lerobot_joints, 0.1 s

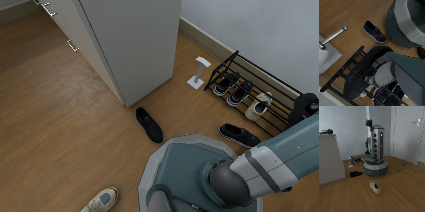R joints 39 44 71 62 170, 555 -413 362, 55 -31 -78, -68 37 -63, 12, tips 16 36 123, 21 64 125, 5 63 125. Torso joints 16. Base. Head 20 63. Camera 0 194 948, 43 15 -89, 34 -94 0
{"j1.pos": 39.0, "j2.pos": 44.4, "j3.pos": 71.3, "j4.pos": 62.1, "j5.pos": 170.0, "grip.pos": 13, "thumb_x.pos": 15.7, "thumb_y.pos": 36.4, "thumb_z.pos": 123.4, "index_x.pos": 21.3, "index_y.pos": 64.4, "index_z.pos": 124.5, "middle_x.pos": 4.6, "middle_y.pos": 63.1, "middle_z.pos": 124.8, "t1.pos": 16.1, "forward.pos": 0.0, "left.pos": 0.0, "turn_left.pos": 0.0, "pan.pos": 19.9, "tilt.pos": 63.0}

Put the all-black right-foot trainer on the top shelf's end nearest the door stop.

{"j1.pos": 38.4, "j2.pos": 50.8, "j3.pos": 61.4, "j4.pos": 65.1, "j5.pos": 170.3, "grip.pos": 0, "thumb_x.pos": 15.7, "thumb_y.pos": 46.4, "thumb_z.pos": 120.4, "index_x.pos": 21.1, "index_y.pos": 56.9, "index_z.pos": 122.6, "middle_x.pos": 4.5, "middle_y.pos": 58.1, "middle_z.pos": 122.3, "t1.pos": 16.1, "forward.pos": 0.1, "left.pos": 0.0, "turn_left.pos": 0.0, "pan.pos": 19.9, "tilt.pos": 63.0}
